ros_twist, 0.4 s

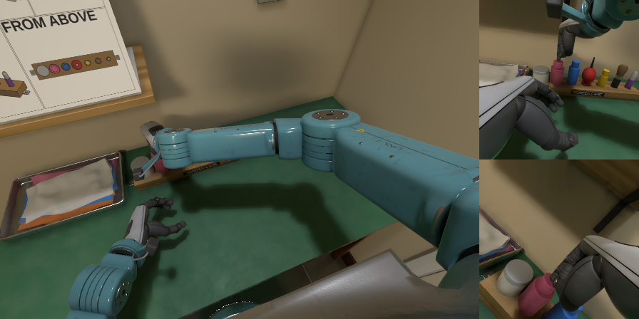R 594 57 883, 30 16 -94, 92 20 33, 0, tips 21 45 81, 17 48 124, 7 43 74. L 408 49 834, 24 -70 -67, -95 -32 0, 52, tips 15 -14 124, 21 -81 126, 4 -80 125. Base. Head -20 53. Camera 134 -26 1365, 57 -21 -80, -34 -94 0

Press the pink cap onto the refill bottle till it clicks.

right_twist: {linear: {x: 0.001, y: -0.001, z: -0.017}, angular: {x: 0.00, y: 0.00, z: 0.00}}
right_gripper: {position: 0.000}
right_thumb: {thumb_x: 0.000, thumb_y: 0.000, thumb_z: 0.000}
right_index: {index_x: -0.002, index_y: 0.010, index_z: 0.005}
right_middle: {middle_x: 0.000, middle_y: 0.000, middle_z: 0.000}
left_twist: {linear: {x: 0.000, y: 0.000, z: 0.000}, angular: {x: 0.00, y: 0.00, z: 0.00}}
left_gripper: {position: 0.052}
left_thumb: {thumb_x: 0.000, thumb_y: 0.000, thumb_z: 0.000}
left_index: {index_x: 0.000, index_y: 0.000, index_z: 0.000}
left_middle: {middle_x: 0.000, middle_y: 0.000, middle_z: 0.000}
cmd_vel: {linear: {x: 0.000, y: 0.000}, angular: {z: 0.000}}
head: {pan: 0.00, tilt: 0.00}
